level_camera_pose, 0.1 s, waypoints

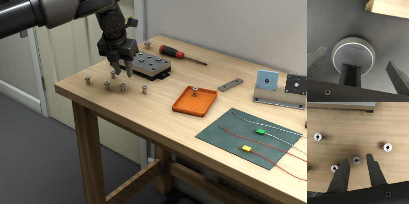R -103 595 1183, 12 95 27, 92 0 -40, 31. L -429 455 1207, 0 100 0, 71 0 -70, 110. Camera 669, -1 51 86, 100 2 0
R474649546512595527592500460031 L393614552500600500571500430110

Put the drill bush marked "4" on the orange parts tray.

R473650546510597524592500460031
